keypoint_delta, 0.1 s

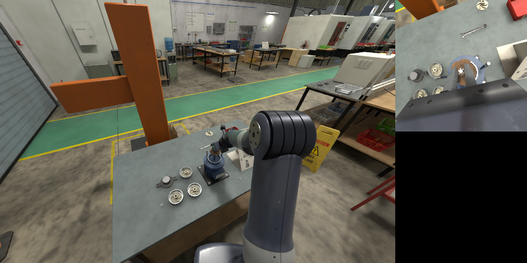R 110 577 575, -25 83 51, 90 0 44, 19. Base. Camera 1580, 0 61 79, 100 0 0

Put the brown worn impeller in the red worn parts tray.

R499471501516499508483499491 B500500500
